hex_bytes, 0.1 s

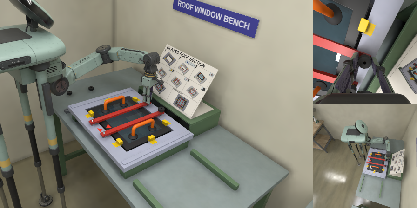R 23 818 1357, 0 100 0, 49 0 87, 33. Base. Camera 953, 5 53 85, 100 -8 0

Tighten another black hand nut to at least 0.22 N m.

8008008007FE7FF577983800800800
